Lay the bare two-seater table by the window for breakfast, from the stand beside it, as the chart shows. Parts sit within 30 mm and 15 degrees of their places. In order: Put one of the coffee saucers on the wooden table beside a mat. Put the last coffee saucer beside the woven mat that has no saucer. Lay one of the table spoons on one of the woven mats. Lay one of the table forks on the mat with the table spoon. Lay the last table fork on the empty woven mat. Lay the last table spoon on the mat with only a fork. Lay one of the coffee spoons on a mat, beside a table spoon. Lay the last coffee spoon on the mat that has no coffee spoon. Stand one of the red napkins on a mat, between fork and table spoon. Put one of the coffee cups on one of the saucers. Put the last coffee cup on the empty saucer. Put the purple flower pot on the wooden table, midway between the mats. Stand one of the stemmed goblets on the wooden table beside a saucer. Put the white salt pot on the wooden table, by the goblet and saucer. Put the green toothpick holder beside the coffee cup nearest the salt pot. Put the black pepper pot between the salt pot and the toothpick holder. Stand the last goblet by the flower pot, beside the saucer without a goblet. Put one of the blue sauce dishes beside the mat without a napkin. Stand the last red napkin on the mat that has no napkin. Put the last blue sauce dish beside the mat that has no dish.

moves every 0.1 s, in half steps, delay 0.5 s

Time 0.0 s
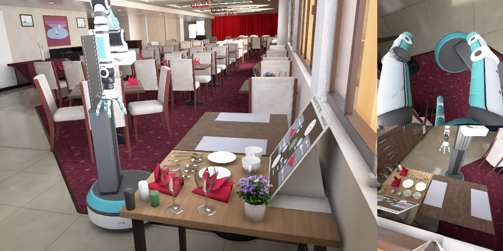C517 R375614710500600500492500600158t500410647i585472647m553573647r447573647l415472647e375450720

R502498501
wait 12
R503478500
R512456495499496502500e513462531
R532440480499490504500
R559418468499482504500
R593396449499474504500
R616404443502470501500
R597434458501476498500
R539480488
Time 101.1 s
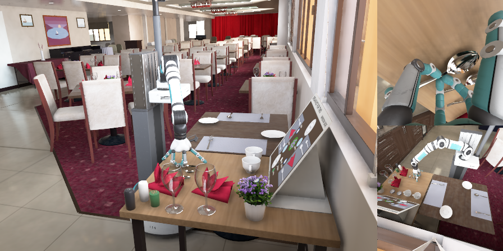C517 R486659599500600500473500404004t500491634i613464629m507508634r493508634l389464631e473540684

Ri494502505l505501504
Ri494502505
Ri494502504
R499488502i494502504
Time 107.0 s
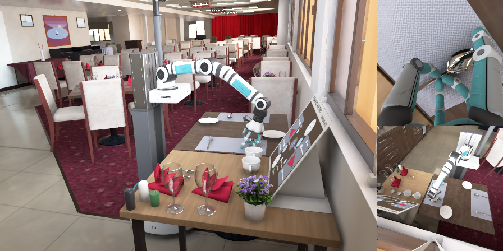C517 R585659664475597507590526464012t500486632i595469642m509510632r491511633l406469642e529549715

Ri503499497l497499497
R499498502
Ri501500499
hold
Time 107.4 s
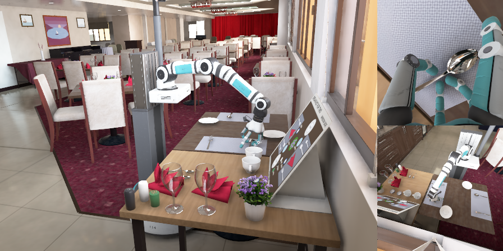C517 R585659664475597507590526464024t500480632i609464632m512516632r488516632l390464632e529549715

R499496502t500498500m501502500r499502500
R501480498t500497500m502503500r498503500
R498464496500498500500
R479460488501496498500
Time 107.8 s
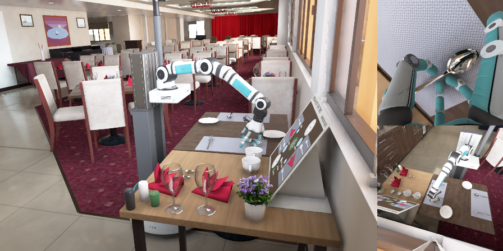C517 R585659665475597507590526464024t500480632i612463629m512516632r488516633l388464629e529549715

R457466483504492498500
R444472477507480495500
R437480477506470492500
R434484477508466491500
R435486478509464492500
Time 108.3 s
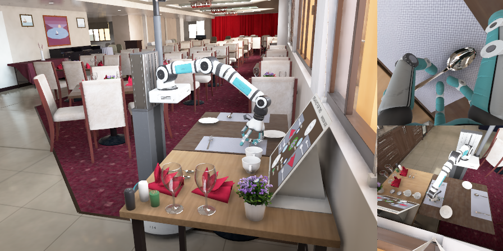C517 R585654664475597507590526465030t500477632i613463629m514518632r486518633l387464629e528544714

R437490479508464491500
R437492479506466492500
R436490481506466492500
R436492481505464491500
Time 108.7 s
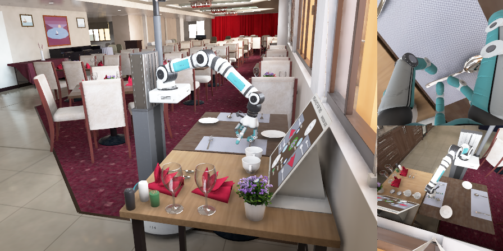C517 R574650659478597508595523479031t500477632i613463629m514519632r486519633l387464629e523535712

R437492479505464491500
R437494479504464493500
R437494479504464493500
R436494481502464491500
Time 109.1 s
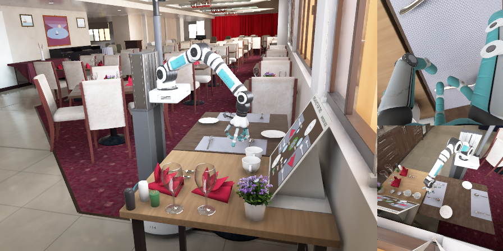C517 R559647654483598508598516510031t500477632i613463629m514519632r486519633l387464629e513524709

R436494481502464491500
R436494481501464493500
R436496481501462493500
R437496482501462493500
